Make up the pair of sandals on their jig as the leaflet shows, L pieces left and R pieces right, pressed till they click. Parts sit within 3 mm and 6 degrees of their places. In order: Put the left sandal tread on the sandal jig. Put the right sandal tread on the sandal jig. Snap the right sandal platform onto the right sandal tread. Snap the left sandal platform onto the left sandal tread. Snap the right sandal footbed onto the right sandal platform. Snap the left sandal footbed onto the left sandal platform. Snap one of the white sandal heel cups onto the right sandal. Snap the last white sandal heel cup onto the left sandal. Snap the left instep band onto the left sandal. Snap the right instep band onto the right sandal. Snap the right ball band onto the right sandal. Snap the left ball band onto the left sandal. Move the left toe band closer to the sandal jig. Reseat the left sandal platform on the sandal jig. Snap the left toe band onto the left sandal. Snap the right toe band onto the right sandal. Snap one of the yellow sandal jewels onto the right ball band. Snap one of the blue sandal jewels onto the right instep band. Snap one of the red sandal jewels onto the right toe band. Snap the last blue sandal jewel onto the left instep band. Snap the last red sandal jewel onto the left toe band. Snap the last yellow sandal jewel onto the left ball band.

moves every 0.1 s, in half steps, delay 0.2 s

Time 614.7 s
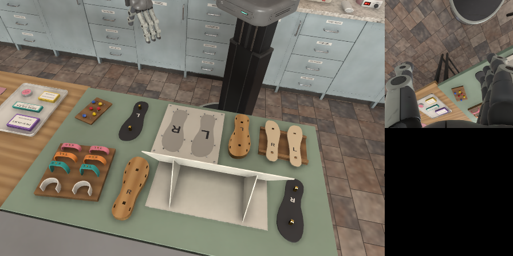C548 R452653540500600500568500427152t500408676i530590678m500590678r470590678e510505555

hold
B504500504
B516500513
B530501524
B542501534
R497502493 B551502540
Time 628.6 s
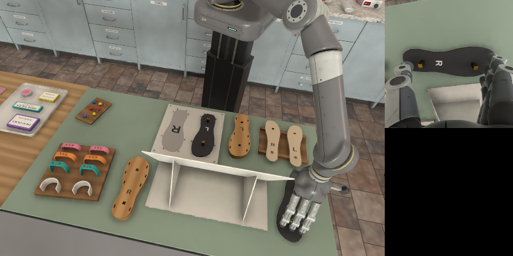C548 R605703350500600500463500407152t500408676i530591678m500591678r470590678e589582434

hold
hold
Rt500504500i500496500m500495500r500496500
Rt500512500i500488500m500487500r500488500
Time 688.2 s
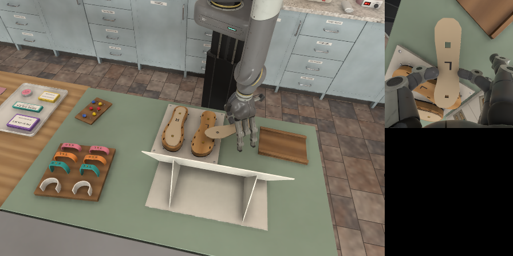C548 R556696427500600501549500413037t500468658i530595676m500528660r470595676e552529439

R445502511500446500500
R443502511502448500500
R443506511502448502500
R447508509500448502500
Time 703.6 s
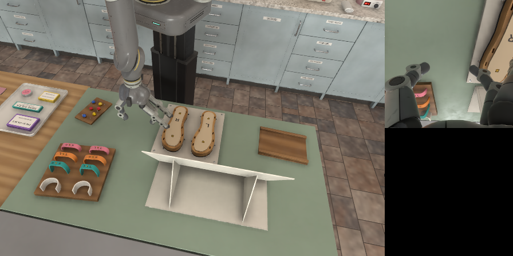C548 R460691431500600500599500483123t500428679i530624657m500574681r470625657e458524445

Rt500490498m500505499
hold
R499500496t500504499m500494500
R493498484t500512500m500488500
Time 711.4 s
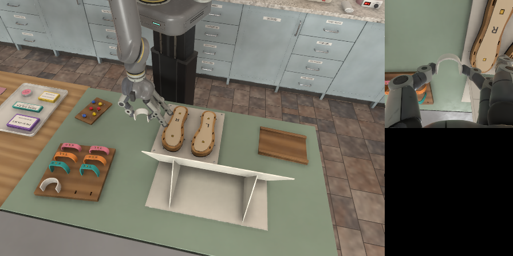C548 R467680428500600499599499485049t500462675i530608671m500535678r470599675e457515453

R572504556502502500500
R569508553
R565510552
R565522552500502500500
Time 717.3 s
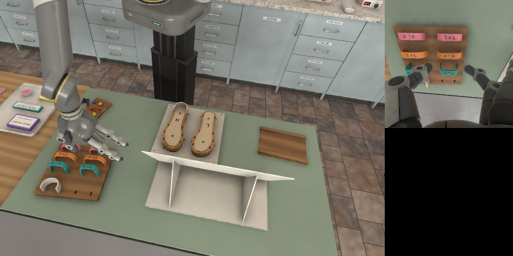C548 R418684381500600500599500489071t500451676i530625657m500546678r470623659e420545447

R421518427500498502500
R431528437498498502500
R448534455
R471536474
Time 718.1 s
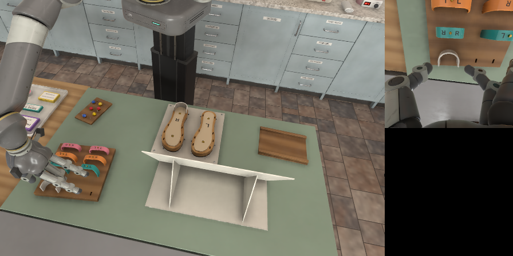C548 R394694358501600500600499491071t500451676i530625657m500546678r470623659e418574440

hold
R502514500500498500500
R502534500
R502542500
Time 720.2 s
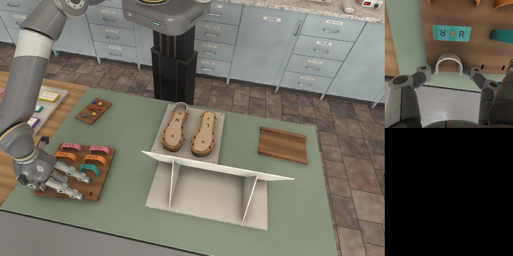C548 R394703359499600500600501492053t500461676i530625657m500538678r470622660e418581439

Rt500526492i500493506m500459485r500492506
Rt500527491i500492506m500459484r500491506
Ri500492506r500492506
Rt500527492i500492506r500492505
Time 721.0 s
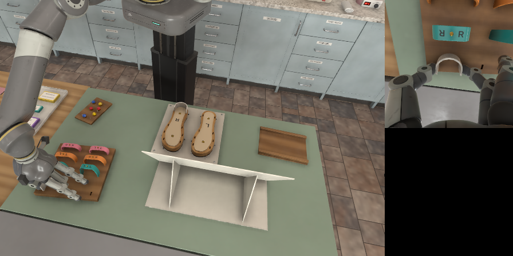C548 R394703359499600500600501492049t500462675i530606671m500535677r470605672e419581439

R505446505
R513428515i500495502r500495502
R528426530i500495502
R548438547500502498500i500495502r500496502
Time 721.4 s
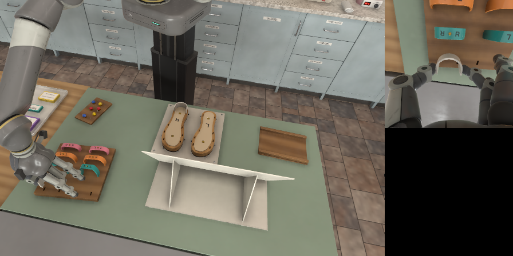C548 R395695360499600500600501492049t500462675i530601674m500535677r470599674e418574439

R563452560
R575466571502502500500
R582478578
R583490581502502498500
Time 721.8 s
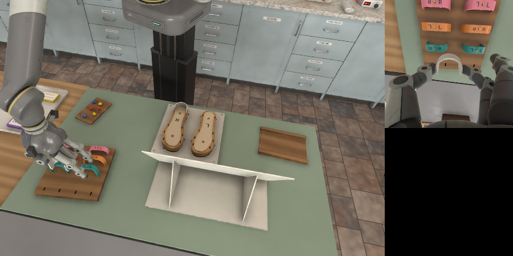C548 R409681373499600499600501491049t500462675i530595676m500535677r470595676e419546447

R583496581
R584500579502502498500
R589500575
R591500574502502498500
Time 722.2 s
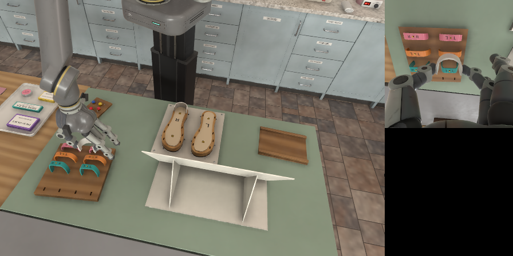C548 R428680391499600499599501489049t500462675i530595676m500535677r470595677e427532451

R591500572
R592500570500502500500
R595498566500502500500
R595498565502502498500
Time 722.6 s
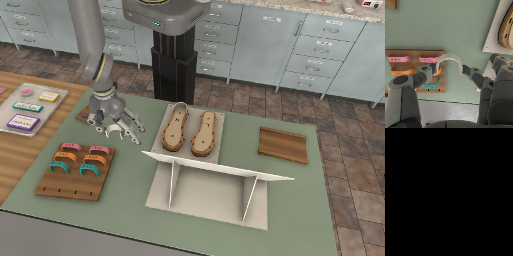C548 R446680405500600500599500488049t500462675i530595676m500535677r470595677e436525451

R597500563
R600502559502502500500
R600500558
R602500558
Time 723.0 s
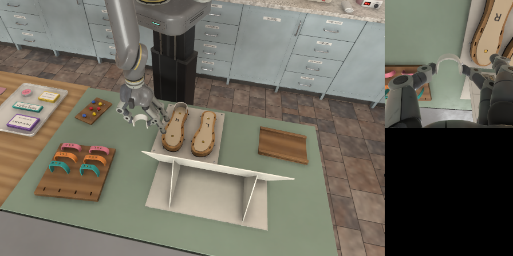C548 R470680421500600500599500486049t500462675i530595676m500535677r470595677e459517450

R603500554500502498500
R604500550
R604500548502502500500
R606502549
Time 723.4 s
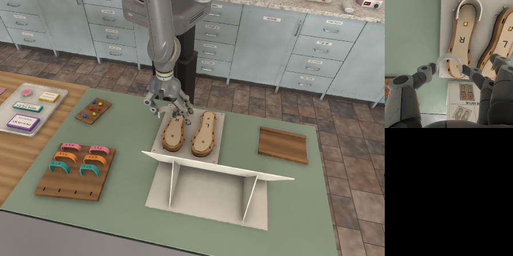C548 R494680433500600500599500485049t500462675i530595676m500535677r470595677e481515452

R605506546
R605512546500502498500
R601520543
R590536539
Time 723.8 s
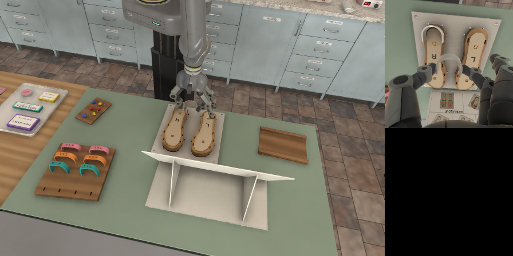C548 R517681443500600501599501483049t500462675i530595676m500535677r470595677e501516458

R569544531500500500500
R540544516
R515532505498500498500
R502516502
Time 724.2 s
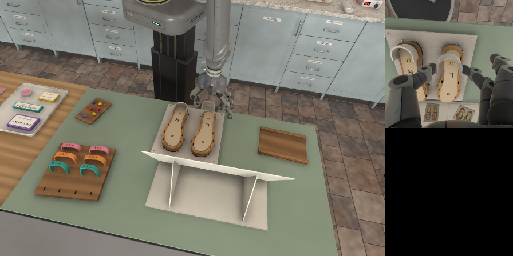C548 R533690450499600501598501483049t500462675i530595676m500535677r470595677e518524460

hold
R500498500
hold
R500502500
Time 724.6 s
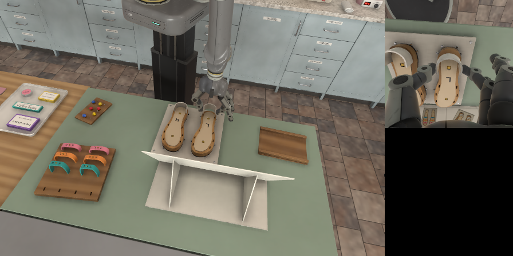C548 R534692450500600500598500482049t500462675i530595676m500535677r470595677e520526460

R500506500500502500500
R500510500
R500512500498502500500
R500512500
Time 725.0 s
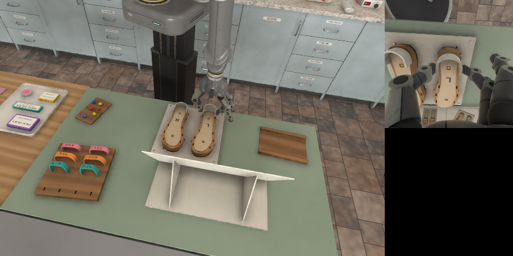C548 R534694450500600500598500482049t500462675i530595676m500535677r470595677e521527460

R500512502
R498514500
R500518498
R500518500
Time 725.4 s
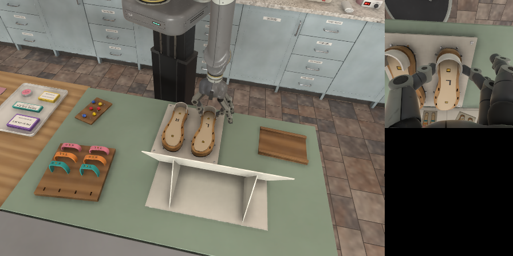C548 R534697450500600499598500481049t500462675i530595676m500535677r470595677e523530460

R500518500
R500524500
hold
R500516500
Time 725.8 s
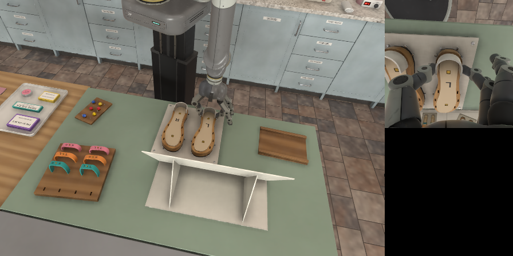C548 R534698450500600499598500481049t500463675i530595676m500535677r470595677e525531459

R500508500
R500502500
R500502500
hold
hold
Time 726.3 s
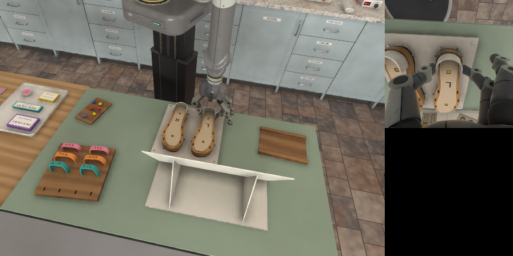C548 R534698450500600499598500481049t500463675i530595676m500535677r470595677e524531460

R500500500t500516496m500474493
Rt500503500m500495500
R500500500t500499500m500501500
Rt500498500m500502500
Rt500497500m500503500
R500496500t500494500i500505497m500505500r500506497
R500476500t500489500i500516492m500509500r500517491
R492456498t500491500i500517491r500517491
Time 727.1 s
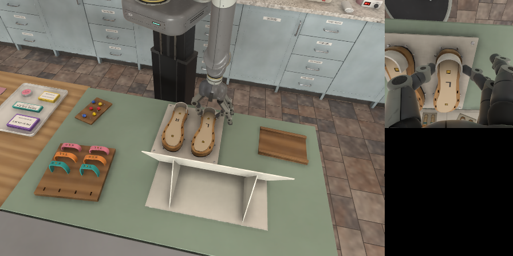C548 R534698450500600499598500481056t500459675i530595676m500539678r470595677e524531459

R460448486t500495500i500516490r500516490
R424452470502498500500i500513490r500511492
R402468459502496500500i500512491
R390484457r500505496
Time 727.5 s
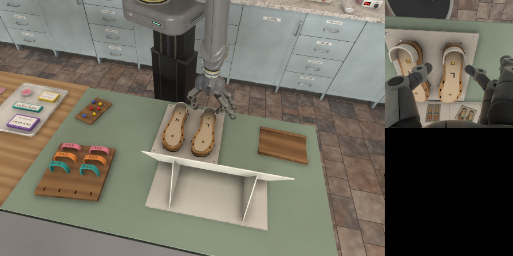C548 R525687447500600499598500482073t500451675i530616664m500547678r470615665e512521459

R387494456500498500500i500504496r500505496
R387498454500498500500i500502498r500505495
R387500452r500505496
R390500449500498502500r500505496
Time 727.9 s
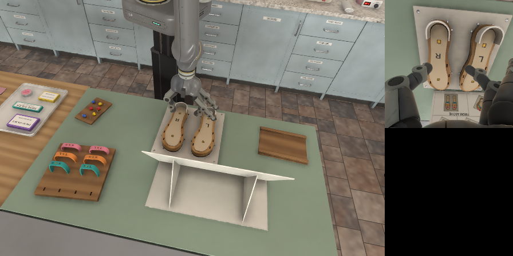C548 R504685438501600499599499484073t500451675i530623658m500547678r470620661e496518453

R393500445500496502500
R396500442r500501498
R397500434500498500500r500501499
R400500430r500502498
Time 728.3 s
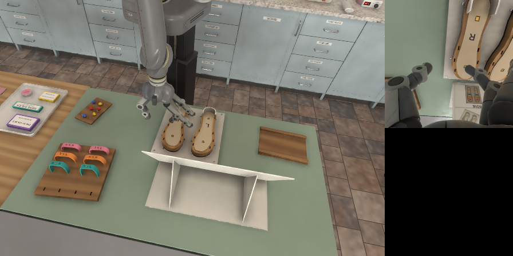C548 R476685424500600500599500486073t500451675i530625657m500547678r470623658e465520447

R403500425500498500500r500503497
R408500422r500504497
R413500419500498500500
R415500415r500503498
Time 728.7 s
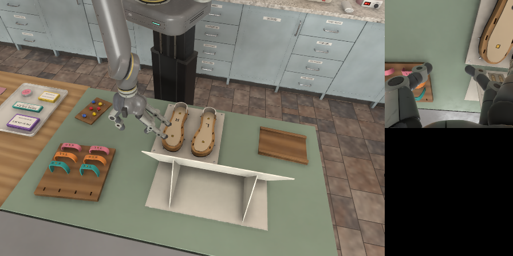C548 R457685410500600500599500488073t500451675i530625657m500547678r470622660e446524447

R416502411498498502500
R418504412498498502500
R421506416500498500500
R428510424500498500500
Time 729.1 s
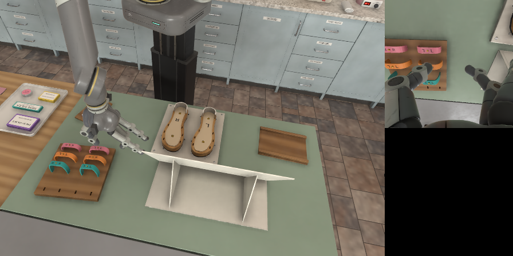C548 R438685391500600500599500490073t500451675i530625657m500547678r470625657e430534447

R448514444498498502500
R468516465
R489510485
hold
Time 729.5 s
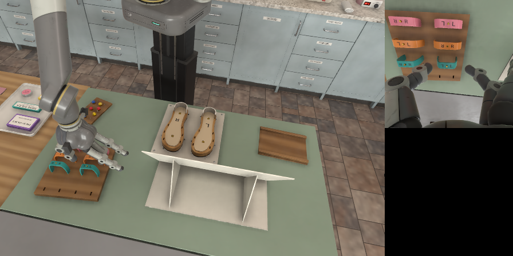C548 R424688376500600501600500491073t500451675i530625657m500547678r470624658e423546444

R502500500
hold
R500504500
R500518500
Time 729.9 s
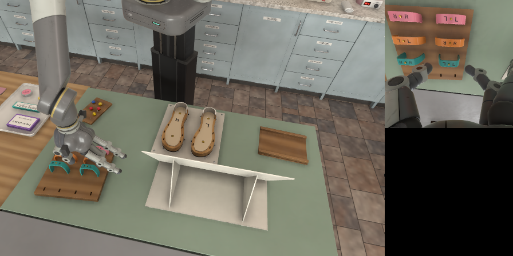C548 R423688375500600500600500491073t500451675i530625657m500547678r470624658e423548444

R500532500500498498500
R500542500
R500546500500500500500
R500540500
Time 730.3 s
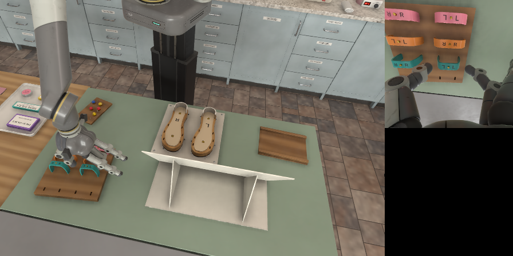C548 R423693375500600500600500492073t500451675i530625657m500547678r470624658e422551443

R500526500
R500512502
hold
R500500500
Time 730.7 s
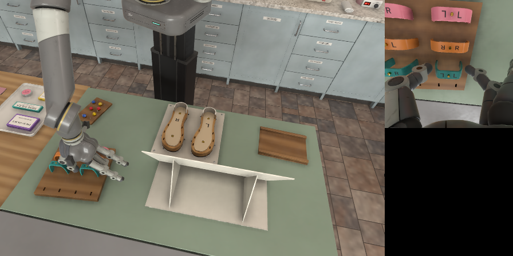C548 R423701375500600501600500492073t500451675i530625657m500547678r470624658e422558440

hold
Rt500504500m500496500
Rt500505500m500495500
R500498500
Rt500505500m500495500
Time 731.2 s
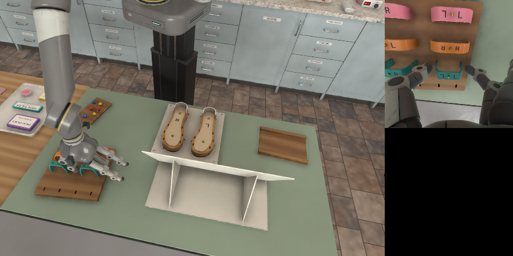C548 R423701375500600500600500492068t500453675i530625657m500545678r470624658e422558440

Rt500505500m500495500
Rm500495500
Rt500505500m500495500
Rt500501500i500499501m500497500
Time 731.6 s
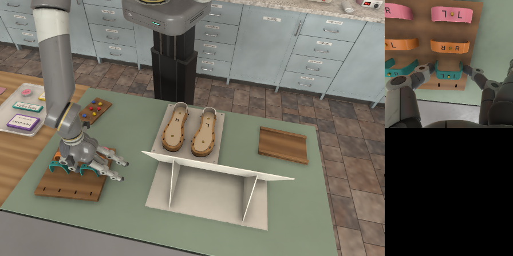C548 R423701375500600500600500492058t500458676i530625657m500539678r470624658e422558440

Rt500504500i500495504m500493499r500498501
Rt500507499i500493506m500488498r500494505
Ri500492506r500491507
Rt500509499i500492506m500487498r500493506
Ri500492506r500495504
Ri500492505r500497502
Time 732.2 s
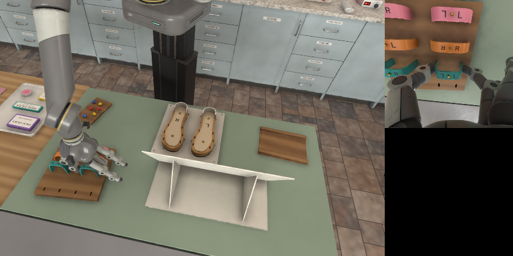C548 R423701375500600500600500492056t500458676i530619662m500538678r470615665e422558440

Ri500492505
R500498500t500508499i500492505m500489498r500498501
R500480500t500506499i500492505m500490498
R502458502t500505499i500492504m500492498
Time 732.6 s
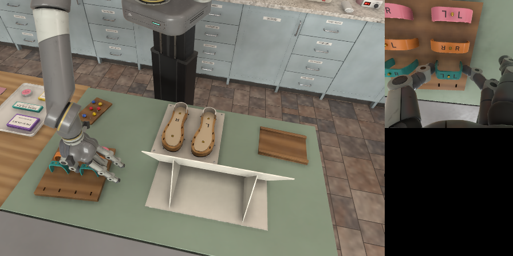C548 R423701375500600500600500492056t500459676i530608669m500538678r470607671e422558440

R510436510i500494503r500505496
R523420519t500504499i500499501m500493499r500507495
R547424538500502500500i500503499m500494499r500509494
R569438559i500505498r500510494
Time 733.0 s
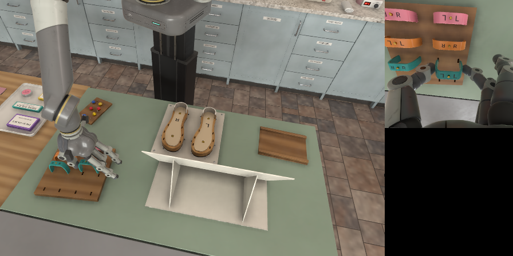C548 R425690376500600500600500492057t500459676i530599674m500539678r470604673e423546444

R583458570502504500500i500505497r500509494
R589478575i500505497r500506495
R592492576502504498500r500503498
R595498575t500503499i500503498m500495499r500502499
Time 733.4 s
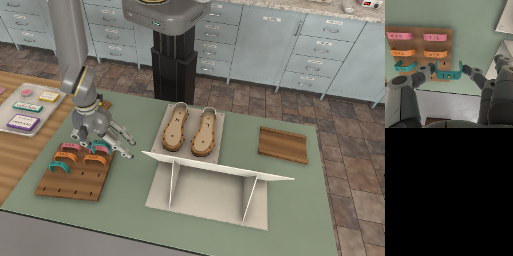C548 R441678390500600499599500490057t500459676i530604672m500539678r470613667e433529449

R598500571502502500500
R601500564500504500500i500502499
R607500557t500504500i500502499r500503498
R608500553502502498500
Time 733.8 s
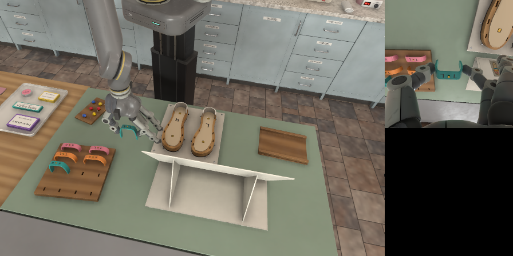C548 R462678406500600500599500487057t500458676i530608669m500539678r470613667e448520450

R611500547502504498500
R612500540
R617500534502502500500
R618502531
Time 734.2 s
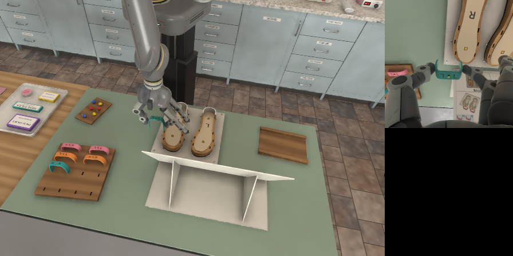C548 R487678417500600500599500484057t500459676i530610669m500539678r470616665e467517449

R617508526500502500500
R614516523500504498500
R604532521
R588546520500502500500
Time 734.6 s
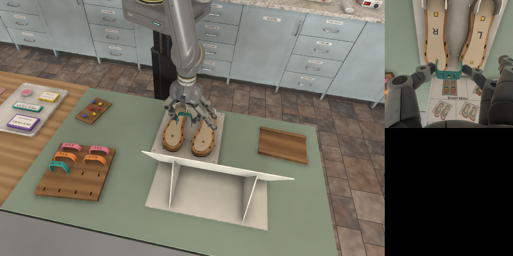C548 R510679423500600500599500483057t500459676i530610669m500539678r470616665e483518449

R555546511
R524538505
R506522501
R498506500498500498500
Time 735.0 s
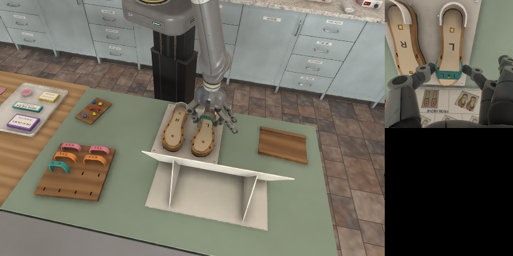C548 R530689427499600501598501481057t500459676i530610669m500539678r470616664e501528447

hold
hold
R500506502t500506499i500502499m500491499r500501499
R500510502t500515497i500501499m500477495
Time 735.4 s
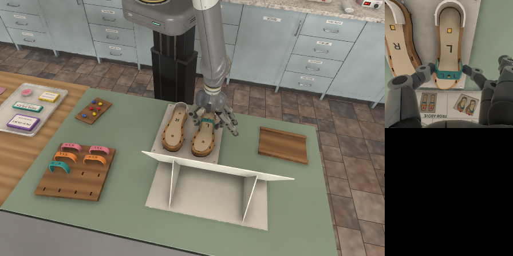C548 R530690427500600500598500481057t500459676i530610669m500539678r470616664e501529447

R500512500t500525493i500497502m500463488r500498501
R500512500t500530491i500495503m500456483r500493505
R500514500i500492505r500492505
R500516500t500530491i500492504m500456483r500492505
